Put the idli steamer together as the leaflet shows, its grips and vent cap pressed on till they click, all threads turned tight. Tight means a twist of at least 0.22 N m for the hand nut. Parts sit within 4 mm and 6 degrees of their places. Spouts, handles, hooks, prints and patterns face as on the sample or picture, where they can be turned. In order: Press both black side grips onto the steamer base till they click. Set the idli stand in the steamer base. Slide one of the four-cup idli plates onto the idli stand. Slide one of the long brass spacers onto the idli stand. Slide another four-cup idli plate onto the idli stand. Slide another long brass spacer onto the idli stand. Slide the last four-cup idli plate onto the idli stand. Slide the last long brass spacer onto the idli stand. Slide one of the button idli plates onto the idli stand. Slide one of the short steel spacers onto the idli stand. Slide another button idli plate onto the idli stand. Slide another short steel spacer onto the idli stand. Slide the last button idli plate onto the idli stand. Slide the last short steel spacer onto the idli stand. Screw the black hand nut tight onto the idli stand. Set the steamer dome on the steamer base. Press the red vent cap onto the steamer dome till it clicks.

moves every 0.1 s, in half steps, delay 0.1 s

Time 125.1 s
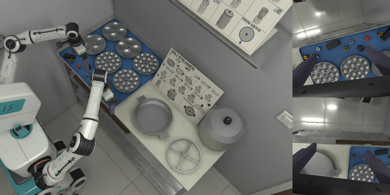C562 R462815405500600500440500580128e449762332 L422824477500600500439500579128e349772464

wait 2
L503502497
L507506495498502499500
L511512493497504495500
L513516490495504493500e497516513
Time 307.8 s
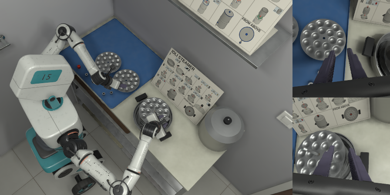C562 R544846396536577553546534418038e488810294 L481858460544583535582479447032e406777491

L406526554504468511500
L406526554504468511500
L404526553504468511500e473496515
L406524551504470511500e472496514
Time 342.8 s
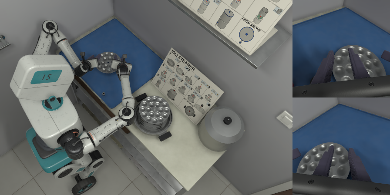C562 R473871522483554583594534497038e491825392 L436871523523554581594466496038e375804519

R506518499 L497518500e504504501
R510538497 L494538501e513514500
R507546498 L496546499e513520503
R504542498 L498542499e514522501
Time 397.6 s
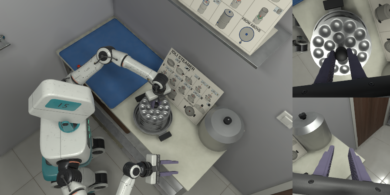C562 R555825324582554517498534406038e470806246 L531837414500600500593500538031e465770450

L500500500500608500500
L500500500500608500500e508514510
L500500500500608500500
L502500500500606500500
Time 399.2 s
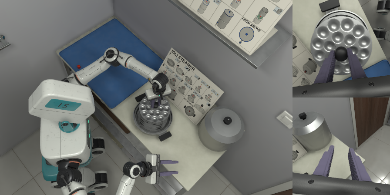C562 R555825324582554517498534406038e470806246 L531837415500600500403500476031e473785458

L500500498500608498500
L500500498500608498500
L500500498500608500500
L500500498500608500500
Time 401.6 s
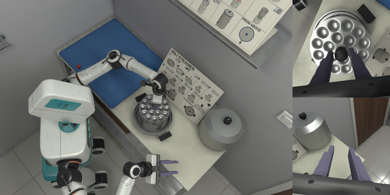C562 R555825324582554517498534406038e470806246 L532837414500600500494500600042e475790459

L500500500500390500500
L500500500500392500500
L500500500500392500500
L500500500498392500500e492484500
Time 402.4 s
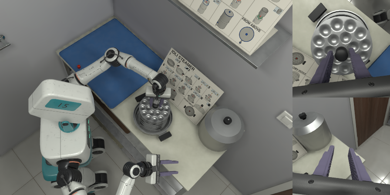C562 R555825324582554517498534406038e470806246 L532837414500600500401500485042e473785458

L500500500500392500500e493484496
L500500498498392500500
L500500500498392500500
L500500500500392500500
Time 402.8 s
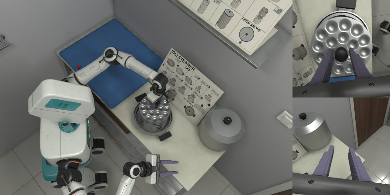C562 R555825324582554517498534406038e470806246 L531837414500600500436500423042e472783458

L500500500500392500500e491480492
L500500500500392500500
L500500500500394500500
L500500500500394500500
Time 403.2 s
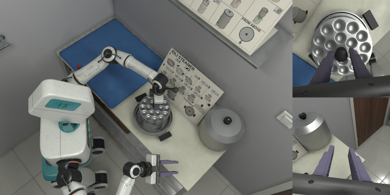C562 R555825324582554517498534406038e470806246 L531837414500600500523500403042e470778456

L500500500500392500500
L498500500500392500500e488480487
L500500500500392500500
L500498500500392500500
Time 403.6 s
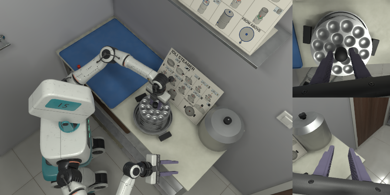C562 R555825324582554517498534406038e470806246 L531837414500600500581500442042e468775455

L500500500500392500500
L500500500500392500500
L500500500500392500500
L500500500500402500500e489478484
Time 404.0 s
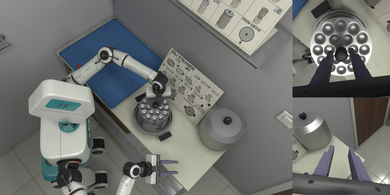C562 R555825324582554517498534406038e470806246 L531837414500600500598500521042e466772452

L500500500500442500500
hold
hold
L500500500500500500460
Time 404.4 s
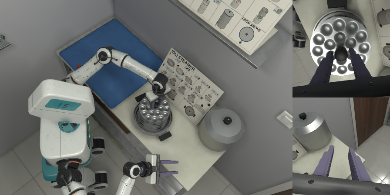C562 R555825324582554517498534406038e470806246 L532837414500600500584500554042e465769449

L498500500500500500460
L498500500500502500460
L500500500500502500462
hold
hold
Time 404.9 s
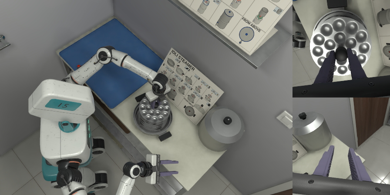C562 R555825324582554517498534406038e470806246 L531837414500600500584500554031e465769449

L500500500500510500500
L500500500500550500500
L500500500500588500500
L500500500500604500500
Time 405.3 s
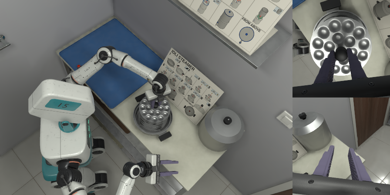C562 R555825324582554517498534406038e470806246 L531837414500600500595500530031e465770450

L500502500500608500500
L500502500500608500500
L502502500500608500500
L502502500500608500500
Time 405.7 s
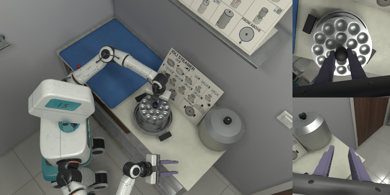C562 R555825324582554517498534406038e470806246 L531837414500600500581500442031e468775455

L502502500500608500500e507514505
L502502500500608500500
L502502500500606500500
L502502500500606500500
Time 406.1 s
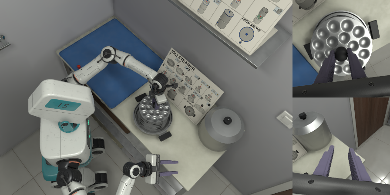C562 R555825324582554517498534406038e470806246 L531837414500600500522500403031e469778456

L502502500500608498500
L502502500500608498500
L502502498500608498500e505510503
L502504498500608498500
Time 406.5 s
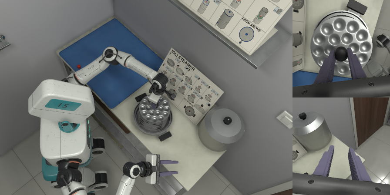C562 R555825324582554517498534406038e470806246 L531837414500600500436499423031e471782458

L502504498500608498500
L502504498500608498500
L502504498500608498500
L502504498500608498500
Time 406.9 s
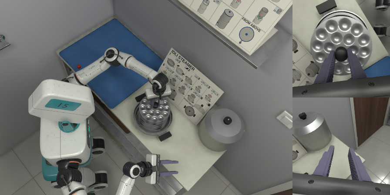C562 R555825324582554517498534406038e470806246 L531837415500600500401499485031e473785459

L500504498500608498500e504508503
L500504498500608498500
L500504498500608498500
L500504498500608498500
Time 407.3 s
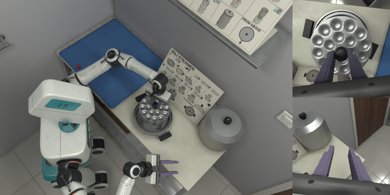C562 R555825324582554517498534406038e470806246 L531837415500600500429500570031e474788459

L500504498500608498500
L500504498500608500500
L500506498500608500500e502508502
L500506500500608500500
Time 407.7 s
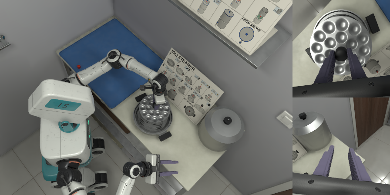C562 R555825324582554517498534406038e470806246 L531837414500600500493500600031e475791459

L500506500500598500500
L500506500500558500500
hold
L500506500500502500500
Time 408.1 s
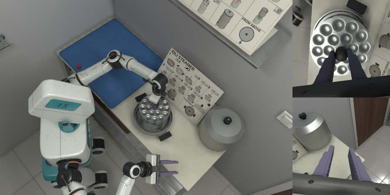C562 R555825324582554517498534406038e470806246 L531838414500600500547500588031e475792460

hold
L500500500
hold
hold
hold
L500500500500500500511
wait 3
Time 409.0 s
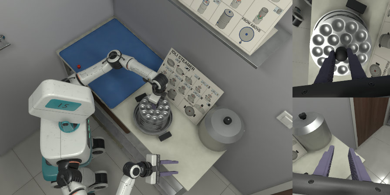C562 R555825324582554517498534406038e470806246 L531838414500600500548500588031e475792460

L500500500500494500500
L500502500500458500500
L500504500500418500500
L500504500498398500500
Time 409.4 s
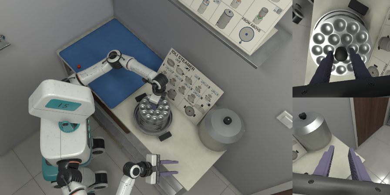C562 R555825324582554517498534406038e470806246 L531838414500600500535500594042e475792460

L500502498498392500500
L500500500500392502500
L500500500500392502500e495484497
L500500500500392500500
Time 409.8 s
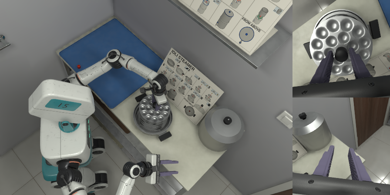C562 R555825324582554517498534406038e470806246 L532838414500600500457500590042e475791459

L500498500500392498500
L500500500500392500500
L500500500498394500500
L500500500498394500500
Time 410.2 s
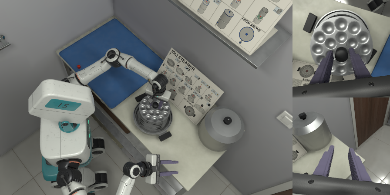C562 R555825324582554517498534406038e470806246 L531838414500600500405500530042e474787459

L500498500500392500500e491482496
L500500500500392500500
L500500500500392500500
L500500502500392500500
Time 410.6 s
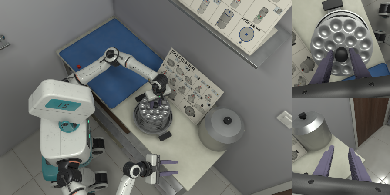C562 R555825324582554517498534406038e470806246 L532838414500600500413500450042e472784458

L500500500500392500500
L500500498500392500500e491482494
L500500500500392500500
L500498500500394500500
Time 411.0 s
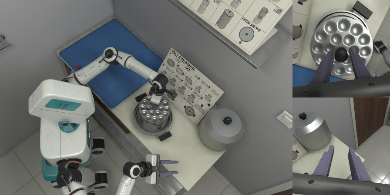C562 R555825324582554517498534406038e470806246 L532838414500600500478500402042e471781457

L500500500500394500500
L500500500500392500500
L500500500500392498500e488478489
L500500500500392500500
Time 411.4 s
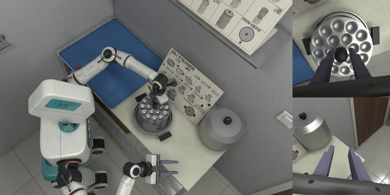C562 R555825324582554517498534406038e470806246 L532838414500600500556500417042e470778456

L500498500500392500500
L500500500500394500500
L500500500500394500500
L500500500500392500500
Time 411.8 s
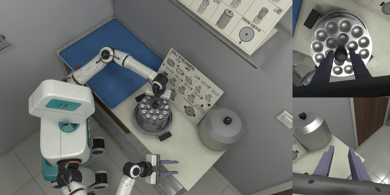C562 R555825324582554517498534406038e470806246 L532838414500600500599500485042e467774453

L500500500500396500500e489478484
L500500500500434500500
L500498500500476500500
hold
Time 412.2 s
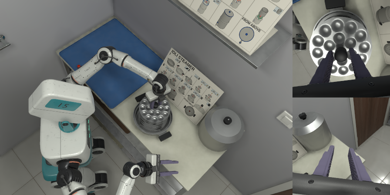C562 R555825324583554517498534406038e470806246 L532838414500600500585500552042e466770450

L500500500500502500460
L500500498500502500460
L500500500500500500460
hold
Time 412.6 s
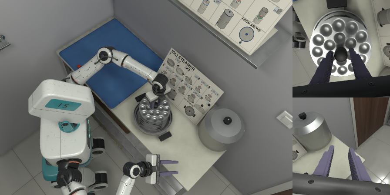C562 R555825324582554517498534406038e470806246 L532838414500600500585500553042e466770450

hold
L500500500500500500490
L500502500500500500490
L500510500500500500490
L500520500500506500500
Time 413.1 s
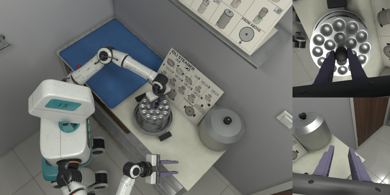C562 R555825324582554517498534406038e470806246 L531838414500600500584500554031e466770450

L500522500500542500500
L500524500500584500500
L500526500500602500500
L500528500500606500500
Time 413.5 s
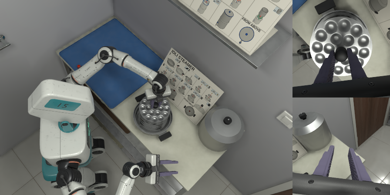C562 R555825324583554517498534406038e470806246 L531838414500600500600500505031e467773453

L500528500500608500500
L500530500502610500500
L502532500502610502500
L502532500500608502500e510524512
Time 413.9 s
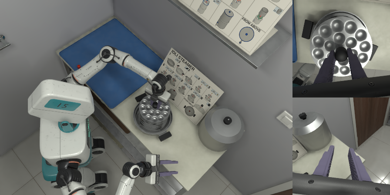C562 R554825324583554517498534406038e470806246 L531838414501600500572499431031e469777456

L502534500500608502500
L502534500500604502500
L502536500500568502500
L502536500502526502500
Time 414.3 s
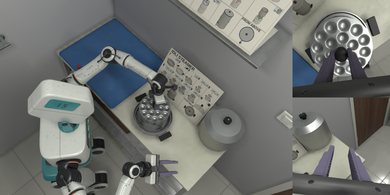C562 R554825324583554517498534406038e470806246 L531838414501600500515499401031e470780457

hold
hold
L502534498499536504500
L502536498502572502500
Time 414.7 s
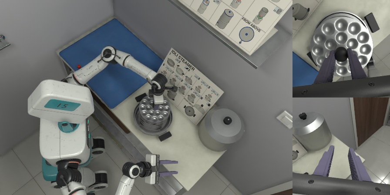C562 R554825324583554517498534406038e470806246 L531838414501600500506500400031e470780458

L502536498502580502500
L502534498501574504500
L502534498501566504500
L502534498501554504500
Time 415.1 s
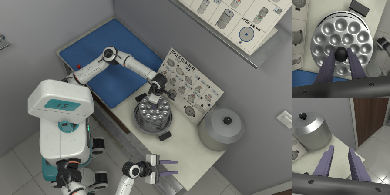C562 R554824324583554517498534406038e470806246 L531838415501600500447501415031e471783459

L502534498502532502500
hold
hold
L502534498502538502500e505510503
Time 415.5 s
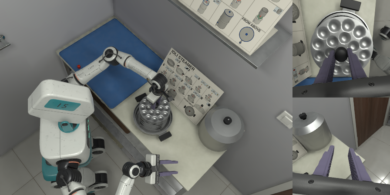C562 R554824324583554517498534406038e470806246 L531838415501600500436501423031e472784459

L502534498502572502500e507514504
L502534498502580502500
L502534498502576502500
L500534498502566502500
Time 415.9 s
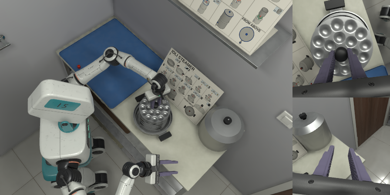C562 R554825324583554517498534406038e470806246 L531838415501600499408501462031e472785459

L500534498502554502500
L500534498502532502500
L500534498502512502500
hold
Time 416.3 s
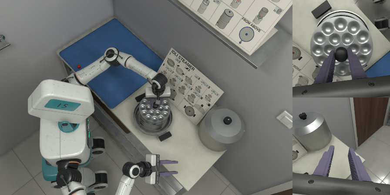C562 R554825324583554517498534406038e470806246 L531838415501600499400501492031e473787460

hold
L500534498502536502500
L500534498502572502500
L500534498502580502500
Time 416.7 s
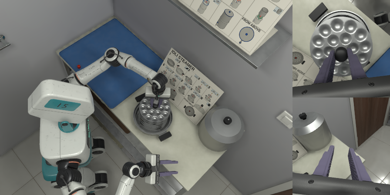C562 R554825324583554517498534406038e470806246 L531838415501600499402501519031e473788460

L500534498502576500500
L500534498502566500500e505514505
L500534498502554502500e503512505
L500534498502532502500
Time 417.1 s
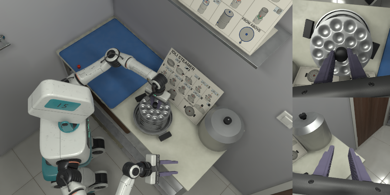C562 R554825324583554517498534406038e470806246 L531838415501600500419501559031e474789460

hold
L500534498499504504500
hold
hold
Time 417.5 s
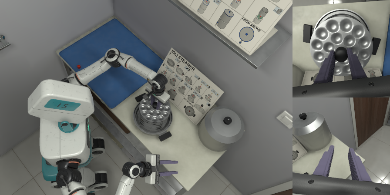C562 R554824324583554517498534406038e470806246 L531838415501600500425501567031e474789460

L500534498500536502500
L500534498500572502500
L500534498502580502500
L500534498502574502500
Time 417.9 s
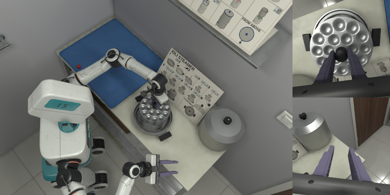C562 R554825324583554517498534406038e470806246 L531838414502600500452501588031e474790460

L500534498501566504500
L500534498501556504500
L500534500499532504500
L500534500499512504500
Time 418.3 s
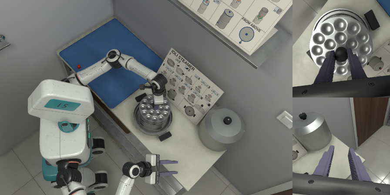C562 R554824324583554517498534406038e470806246 L531838414502600500494500600031e475792460

hold
hold
L500534498501524504500
L500534498501548504500
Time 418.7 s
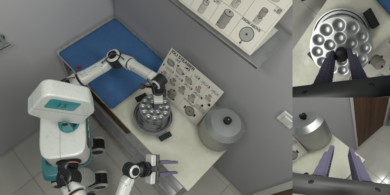C562 R554824324583554517498534406038e470806246 L531838414502600500503500600031e475792460

L500534500501554504500
L500534500501552504500
L500534500501546504500
L500532500502538502500e504510503
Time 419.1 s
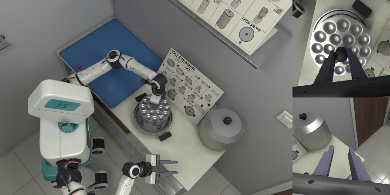C562 R554824324583554517498534406038e470806246 L531838414502600499536500593031e475793461

L500532500502522502500e501508504
hold
hold
L500518500
L500506500501502504510
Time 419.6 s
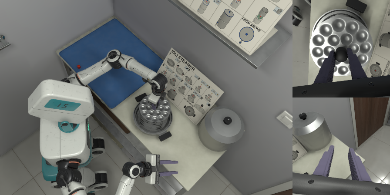C562 R554825324583554517498534406038e470806246 L531838414502600499548500588031e475793461

L500504500
hold
L500502500500500500500
hold
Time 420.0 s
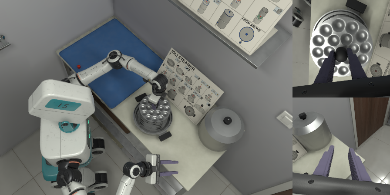C562 R555825324582554517498534406038e470806246 L531839414500600500549500587041e476793460

hold
L500500500500492500500
L500502500500458500500
L500502500500422500500
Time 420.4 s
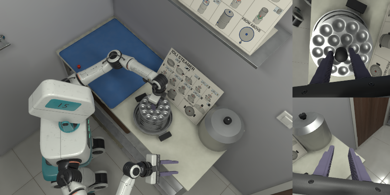C562 R555825324582554517498534406038e470806246 L531839414500600500547500588041e475793460

L500500500500406500500
L500500498500402500500
L500502498498402502500e494486499
L500502500498402500500
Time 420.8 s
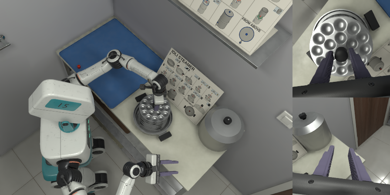C562 R555825324582554517498534406038e470806246 L532839414500600500482500598041e475791460

L500500502500402500500
L498500500500402500500
L500500500500402500500
L500500500498402500500
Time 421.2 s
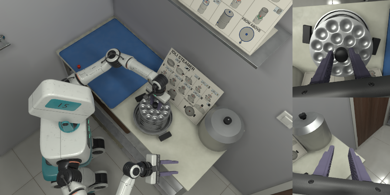C562 R555825324582554517498534406038e470806246 L531839414500600500415500552041e474788459

L500502500498402500500
L500502500500404500500e495486497
L500500500500404500500
L500500500500402500500
